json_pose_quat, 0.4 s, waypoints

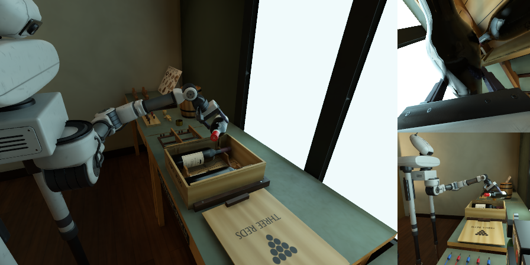R 809 277 181, 63 -11 -77, -69 36 -62, 74. Base. Camera 377 -508 576, 34 83 -44, 92 -38 1
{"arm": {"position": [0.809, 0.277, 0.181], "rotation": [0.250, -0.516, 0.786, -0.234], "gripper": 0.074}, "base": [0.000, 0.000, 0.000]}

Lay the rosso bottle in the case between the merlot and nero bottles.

{"arm": {"position": [0.785, 0.232, 0.187], "rotation": [0.252, -0.353, 0.891, -0.138], "gripper": 0.064}}
